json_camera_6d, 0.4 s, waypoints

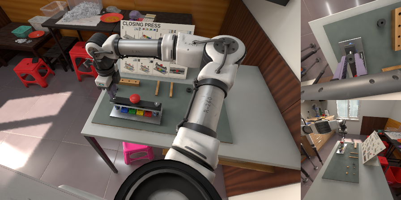R -165 -32 628, 0 63 78, 20 -76 61, 21. Base. Camera 1414, 0 -63 -78
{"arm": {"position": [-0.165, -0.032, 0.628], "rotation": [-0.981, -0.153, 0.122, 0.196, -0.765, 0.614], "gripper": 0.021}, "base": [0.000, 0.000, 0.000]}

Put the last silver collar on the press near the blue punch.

{"arm": {"position": [-0.166, -0.023, 0.640], "rotation": [-0.981, -0.153, 0.121, 0.195, -0.765, 0.613], "gripper": 0.012}, "base": [0.000, 0.000, 0.000]}
